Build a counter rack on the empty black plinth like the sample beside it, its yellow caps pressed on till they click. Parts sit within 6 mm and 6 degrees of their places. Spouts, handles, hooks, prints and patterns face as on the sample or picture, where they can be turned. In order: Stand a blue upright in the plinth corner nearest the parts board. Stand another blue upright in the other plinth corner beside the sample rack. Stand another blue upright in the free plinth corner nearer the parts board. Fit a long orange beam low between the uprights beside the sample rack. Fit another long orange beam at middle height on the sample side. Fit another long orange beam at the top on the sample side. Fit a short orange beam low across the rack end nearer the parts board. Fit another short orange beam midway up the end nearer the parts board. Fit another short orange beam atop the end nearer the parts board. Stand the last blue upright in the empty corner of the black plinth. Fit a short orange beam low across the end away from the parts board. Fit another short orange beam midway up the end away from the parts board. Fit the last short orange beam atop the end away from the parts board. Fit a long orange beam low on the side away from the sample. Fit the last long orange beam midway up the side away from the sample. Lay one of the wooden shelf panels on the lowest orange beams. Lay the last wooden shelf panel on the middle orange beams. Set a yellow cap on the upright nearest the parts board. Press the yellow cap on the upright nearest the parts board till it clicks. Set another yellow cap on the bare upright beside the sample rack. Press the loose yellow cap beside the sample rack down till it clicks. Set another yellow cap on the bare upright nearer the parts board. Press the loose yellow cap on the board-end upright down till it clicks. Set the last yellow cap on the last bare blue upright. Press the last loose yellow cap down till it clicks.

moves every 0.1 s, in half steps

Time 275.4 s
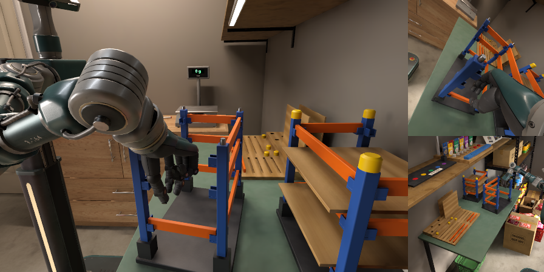C518 R482556338503600503538496592013t515533624i524561625m506561625r490540566l478539560e403532340

R537416564501518498500
R541418562502518501500
R544420559500518500500e542470518
R541424557500516500500
R535426554500514500500
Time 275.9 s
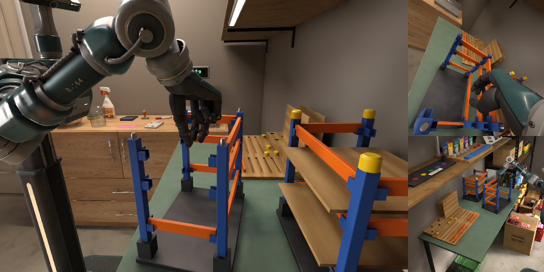C518 R494534354503600503553496585013t515533624i524561625m506561625r490540566l478539560e413526344

R532434552500512503500
R530442547499510502500
R524454537500508500500
R515468526500506500500
R505482512
